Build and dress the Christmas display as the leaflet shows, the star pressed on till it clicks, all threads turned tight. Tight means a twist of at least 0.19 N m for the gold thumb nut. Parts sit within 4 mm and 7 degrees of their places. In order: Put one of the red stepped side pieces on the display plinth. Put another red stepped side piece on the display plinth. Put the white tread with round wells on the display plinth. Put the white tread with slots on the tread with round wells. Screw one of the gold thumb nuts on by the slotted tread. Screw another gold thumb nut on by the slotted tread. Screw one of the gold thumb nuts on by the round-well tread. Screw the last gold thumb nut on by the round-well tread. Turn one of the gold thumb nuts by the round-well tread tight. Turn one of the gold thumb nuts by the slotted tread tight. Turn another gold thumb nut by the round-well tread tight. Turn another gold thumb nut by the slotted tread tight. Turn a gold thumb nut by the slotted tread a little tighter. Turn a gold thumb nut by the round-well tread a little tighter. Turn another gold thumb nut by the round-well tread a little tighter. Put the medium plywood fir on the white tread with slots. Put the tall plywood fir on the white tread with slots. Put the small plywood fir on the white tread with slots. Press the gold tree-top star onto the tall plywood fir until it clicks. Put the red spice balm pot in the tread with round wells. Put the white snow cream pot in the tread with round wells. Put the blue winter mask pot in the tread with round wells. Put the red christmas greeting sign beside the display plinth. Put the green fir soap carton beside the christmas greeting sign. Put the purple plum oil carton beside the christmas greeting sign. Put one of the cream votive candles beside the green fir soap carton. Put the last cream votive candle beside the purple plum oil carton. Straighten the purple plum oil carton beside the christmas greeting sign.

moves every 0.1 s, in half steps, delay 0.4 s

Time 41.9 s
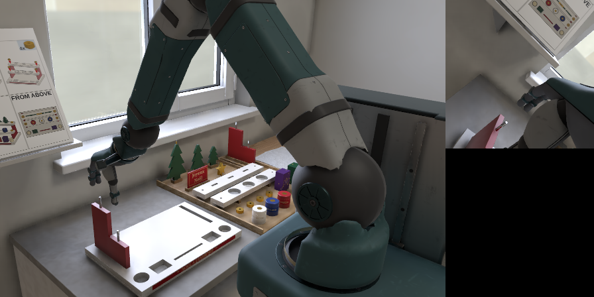C521 R431606468488599512431483571082t515499625i521595626m504597626e496490407

hold
hold
B497500500
B492500500
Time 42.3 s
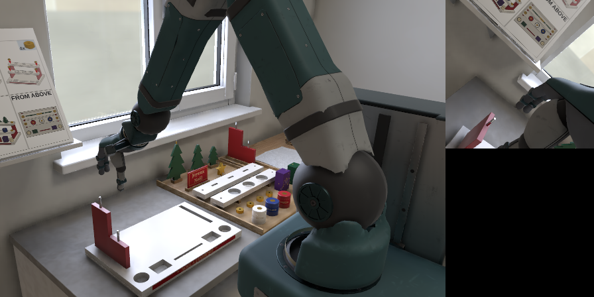C521 R436598466488598513432482571077t515502625i521593626m504595626e503483401

B485500500
B479500500
B473500500
B467500500
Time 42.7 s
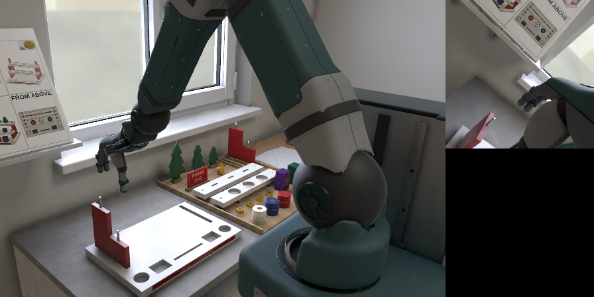C521 R436598467488598513432482571083t515498625i521596625m504596626e503483401

B462500500
B457500500
B452500500
B447500501
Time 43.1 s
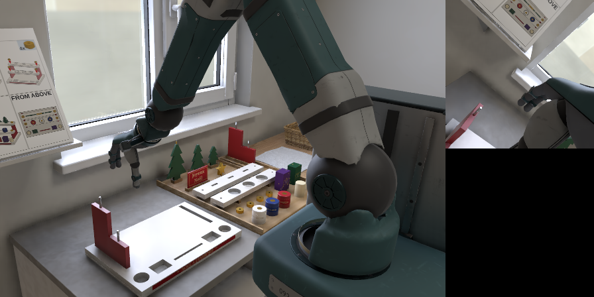C521 R445598476488598513432482571083t515498625i521596625m504596626e511483410

B443500501
B439500501
B436500500
B434500500
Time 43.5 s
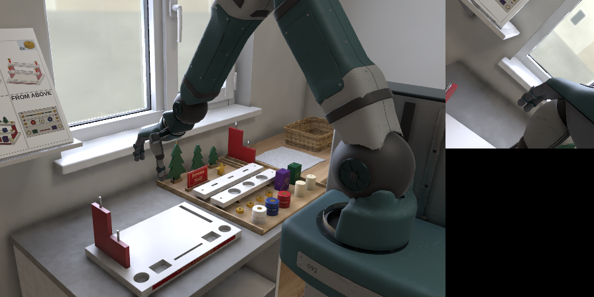C521 R457598489488598513432482571083t515498625i521596625m504596626e521483421

B431500500
B429500501
B428500501
B428500500
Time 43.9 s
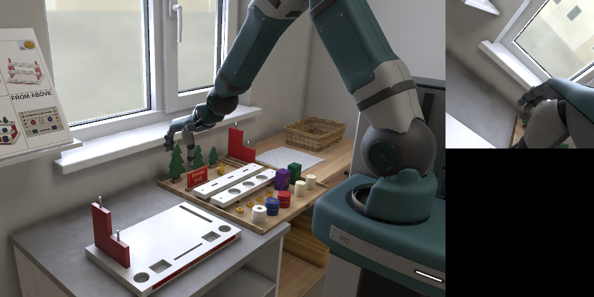C521 R475598509488598513432482571083t515498625i521596625m504596626e539483441

B427500500
B427500501
B428500501
B430500500
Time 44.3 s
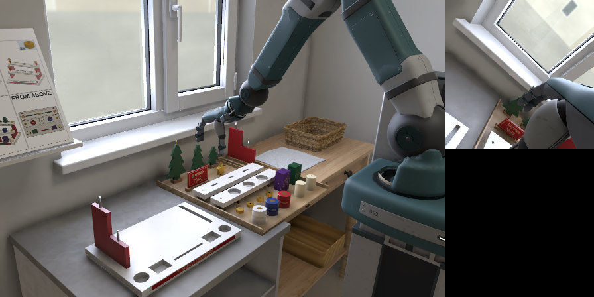C521 R496598532488598513432482571083t515498625i521596625m504596626e560483464

B432500500
B434500501
B437500501
B440500500
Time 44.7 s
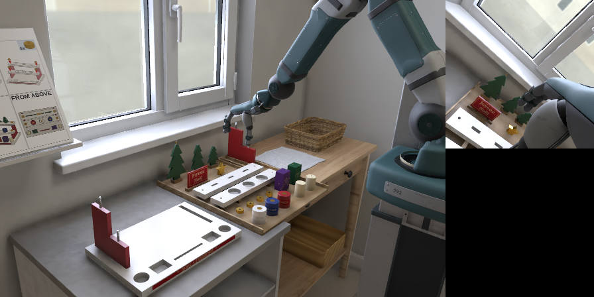C521 R520598558488598513432482571083t515498625i521596625m504596626e587483493

B444500500
B448500500
B453500500
B458500500
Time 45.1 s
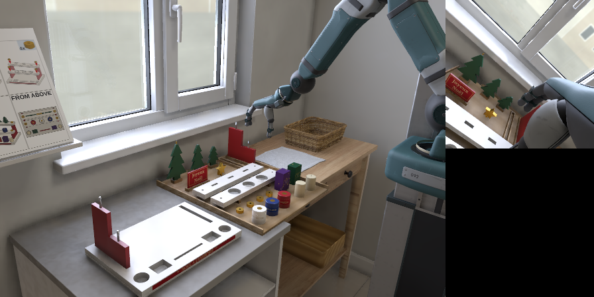C521 R538598579488598513432482571083t515498625i521596625m504596626e605483514

B463500501
B469500501
B475500500
B480500500
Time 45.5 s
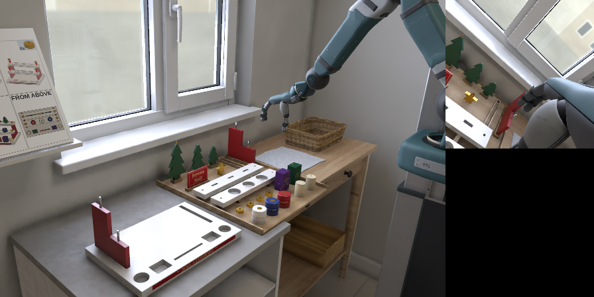C521 R553598594488598513432482571083t515498625i521596625m504596626e619483529

B486500500
B493500500
hold
hold
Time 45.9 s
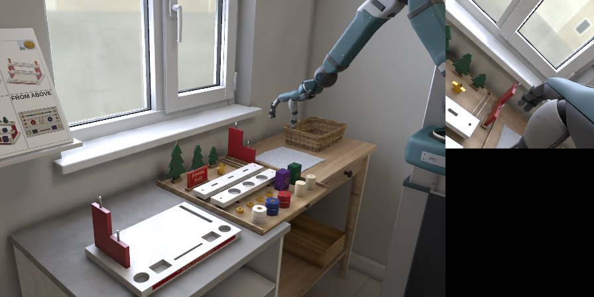C521 R560598602488598513432482571083t515498625i521596625m504596626e626483536

hold
hold
hold
hold
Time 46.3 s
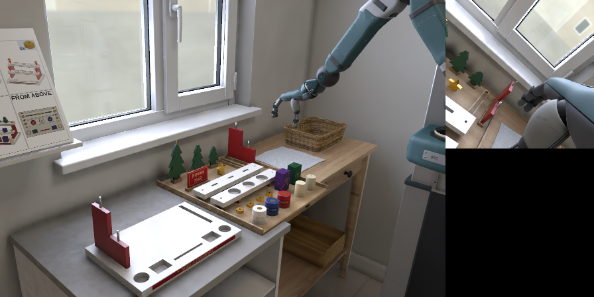C521 R561598604488598513432482571083t515498625i521596625m504596626e628483539

R461510535
R424518571
R408526583
R408524583500498500500
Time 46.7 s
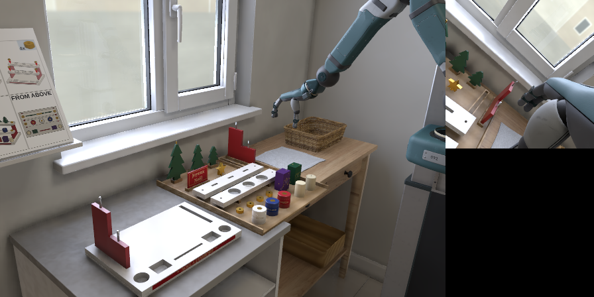C521 R561598604488598513432482571083t515498625i521596625m504596626e628483539

R409520581
R409520581
R408524583
R415522576
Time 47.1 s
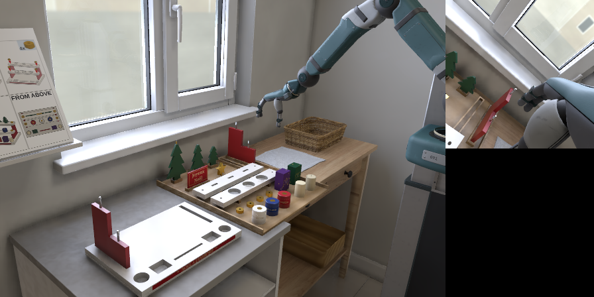C521 R546602618488599512431483571083t515498625i521596625m504596626e620492547

R449512545
R484504515
hold
hold
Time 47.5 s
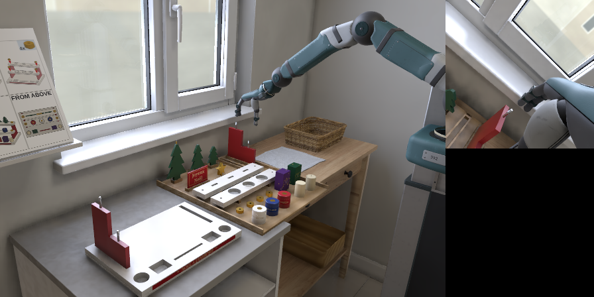C521 R524607638489599511431484570083t515498625i521596625m504596626e607518559

hold
hold
R499498501
hold
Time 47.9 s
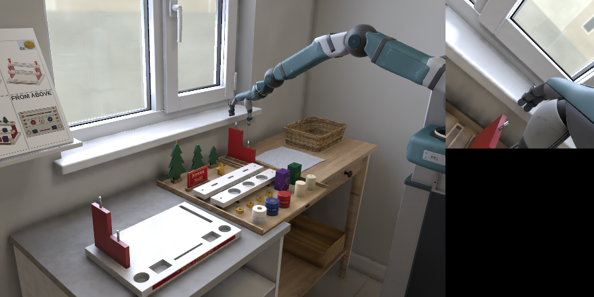C521 R522608640488599512431483570083t515498625i521596625m504596626e606521560

hold
hold
R499500499
hold
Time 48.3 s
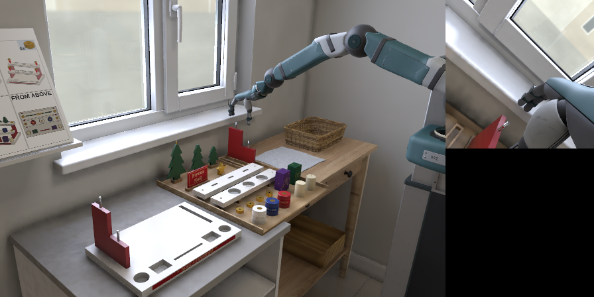C521 R522608640488598512431482570083t515498625i521596625m504596626e606522560

R497510503500500500500
R495528507
R492540509
R491540508
R494536505
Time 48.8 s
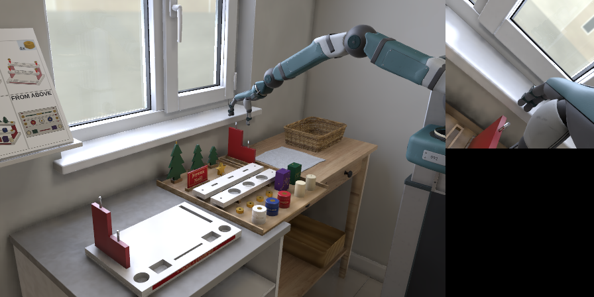C521 R521608640488598512431482570083t515498625i521596625m504596626e606522560

R497534503
R499532501
R499534501
R499522501
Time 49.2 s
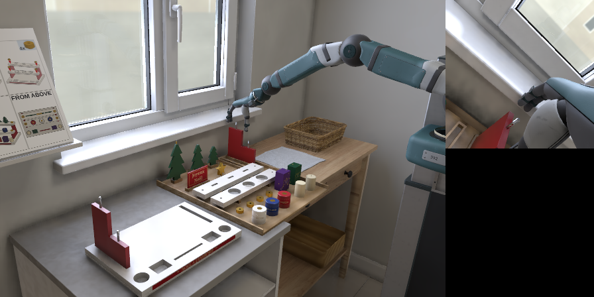C521 R520616642488599512431483570083t515498625i521596625m504596626e605529562

R500512500m500504499
Rm500504499
Rm500505499
Rt500511500i500488500m500489500
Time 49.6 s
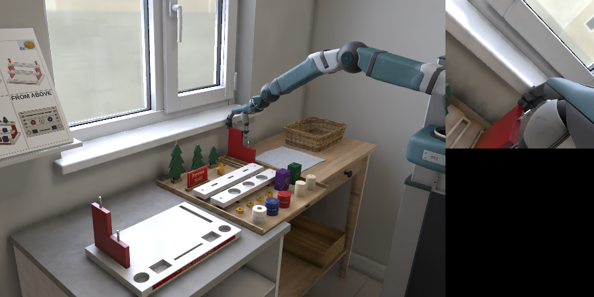C521 R520623642487598512431482570082t515498625i521596625m504593626e604534563

Rm500488500
Rt500510500i500489500
Rt500498500i500505500
Rt501512500i500491500m500498500
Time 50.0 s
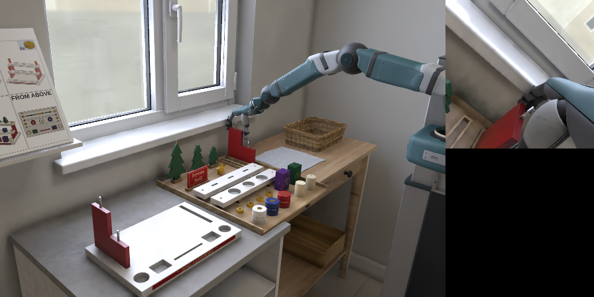C521 R520624642487598513431482570082t515498625i521595625m504594625e603535563

Rt501527498i499480499m500494499
Rt502538493i499472497m500490498
hold
Rt504537491i499469495m500492498
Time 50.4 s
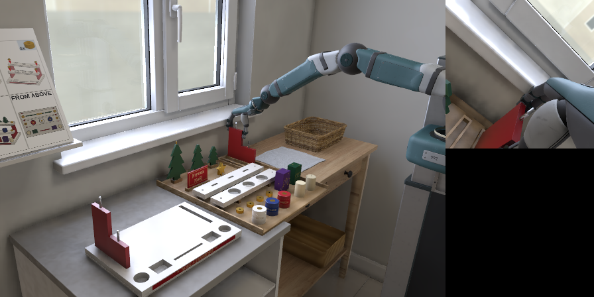C521 R519624642488598512431482570065t515506625i521590626m504582625e603535563

Rt504533493i499471496m500496499
Rt503527495i499474497m500500501
Rt502519498i500479499m500504502
Rt502513499i500484500m500506502
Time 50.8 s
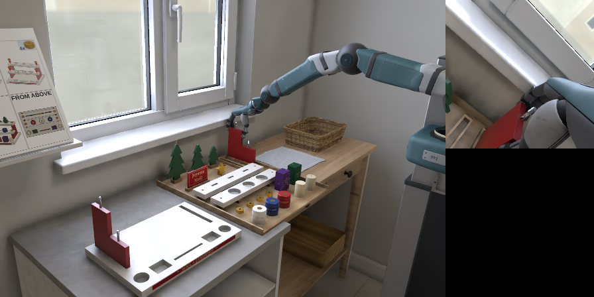C521 R520624642488599512431483570056t514510625i521590625m504573623e603535563

Rt502509500i500487500m500506501
Rt501507500i499489500m500505501
R499498499t501507500
Rt501513499i499486499m500500499
Rt502523498i499481499m500496499
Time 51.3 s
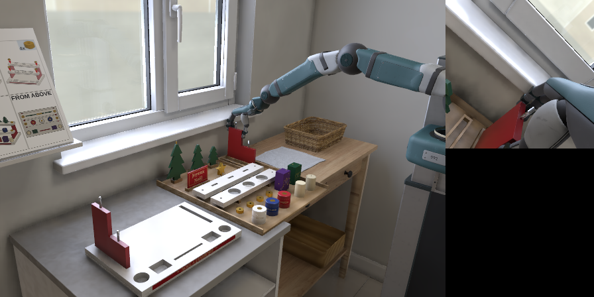C521 R520624642488599512431483570057t515509625i522589625m504574624e603535563

Rt503532495i499476497m500493498
Rt503531495i499477498m500495499
R500494500t503528496
R500478500t503524497i499479499m500501501
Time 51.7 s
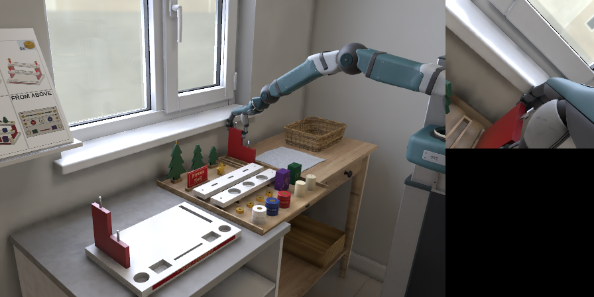C521 R519624642488598512431483570061t515507625i521588625m504578625e603535563

R503458497t503519498i499482499m500503501
R516442485t502516499i499484499m500503501
R531434472t502513499i499485499m500503500
R549438456501500501500t502512499i499486499
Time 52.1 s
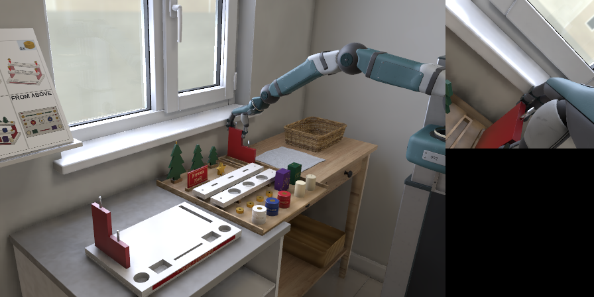C521 R519623642488599512431483570056t515509625i521588625m504572623e603535563

R564450443m500502500
R573474435503502503500t502517499i500485500m500500501
R578496428504502504500t501519498i500484499m500499500
R578508425504502504500t501520498
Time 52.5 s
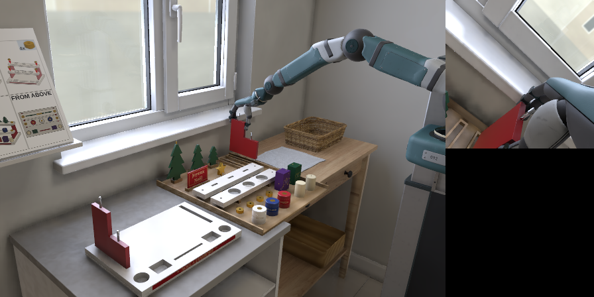C521 R523612639487598513431482570059t515508625i521589625m504575624e606522560

R573508429503502503500
R546506456t502517499
R515502484500500500500t502516499i499485499m500501500
Rt502515499
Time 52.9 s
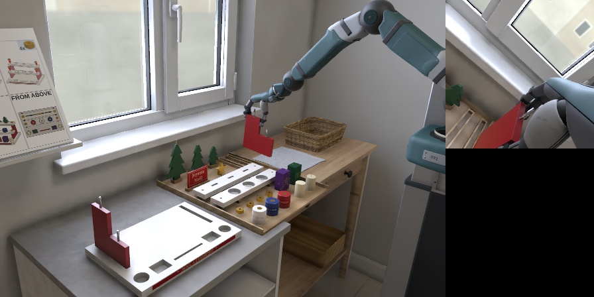C521 R538606626484597516432477570060t516508624i521588625m504576625e614502553

R499500501499500499500t502514499i499486500
Ri499487500
R501500499
Rt501516499i499485499
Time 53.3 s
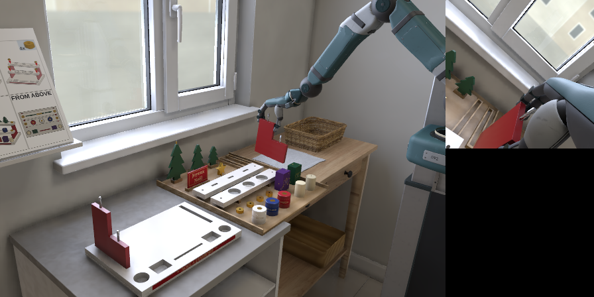C521 R548607616482597518433475570059t515508624i521588625m504576624e618495549

Rt501517499i499484499m500499500 B505500500
B513500500
B522500500
B530500500
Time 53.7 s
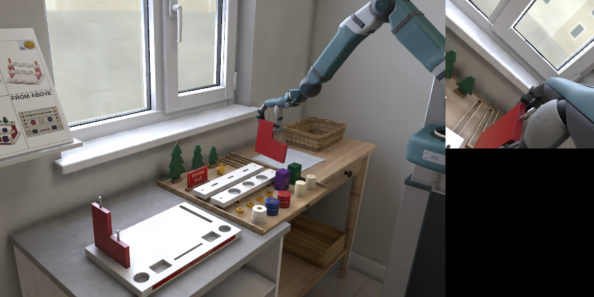C521 R548607616482597517433475570060t516508624i521588625m504576624e618495549

B539500499
B546500499
B553500500
B558500500
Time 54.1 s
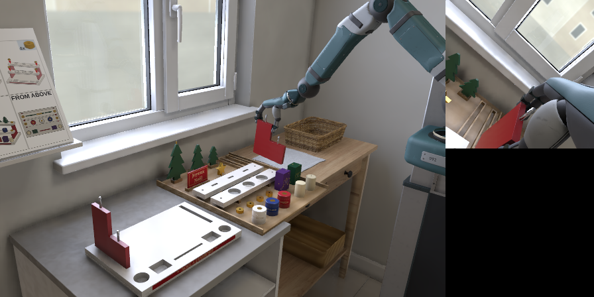C521 R543607611482597517433475570059t515508624i521588625m504576624e612495542

Rt501516499i500485500m500501500 B563500499
B566500499
B568500499
B569500499
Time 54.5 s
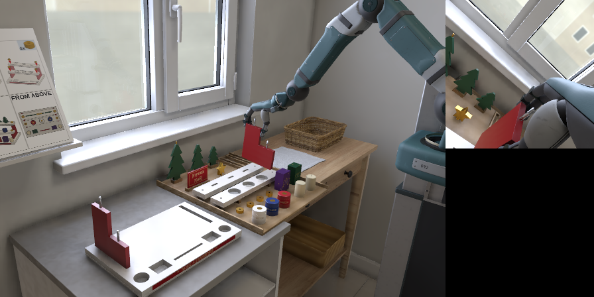C521 R529607595482597517433475570059t515508624i521588625m504576624e597495526

Rt502518499i499484499m500499500 B569500499
B567500500
Rt502519499i499483499 B564500500
B559500499
